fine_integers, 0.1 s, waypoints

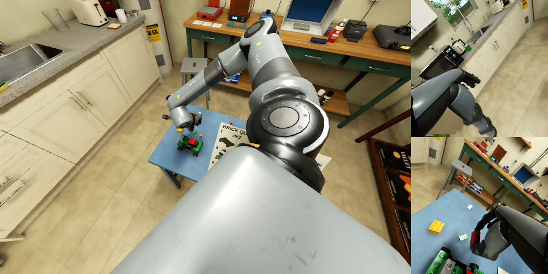R 461 -332 111, 2 0 -100, 33 -95 1, 14, tips 15 24 123, 25 65 125, 6 45 64, -13 42 57. L 433 471 414, 1 0 -100, -100 0 -1, 96, tips 17 13 122, 29 -106 123, 6 -107 125, -18 -107 121. Base. Head -46 58. Camera 98 -50 721, 37 -39 -85, -72 -69 0
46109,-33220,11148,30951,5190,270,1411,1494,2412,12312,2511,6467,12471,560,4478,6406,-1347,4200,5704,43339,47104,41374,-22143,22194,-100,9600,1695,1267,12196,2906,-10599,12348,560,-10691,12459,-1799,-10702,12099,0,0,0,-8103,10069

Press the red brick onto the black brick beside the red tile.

41938,-30287,12148,31144,3410,146,0,1933,4714,11649,2315,4257,11590,560,4437,6408,-1330,4165,5720,43347,47205,41343,-22229,22212,7,9600,1695,1267,12196,2906,-10599,12348,560,-10691,12459,-1799,-10702,12099,-9,0,5,-8101,10069
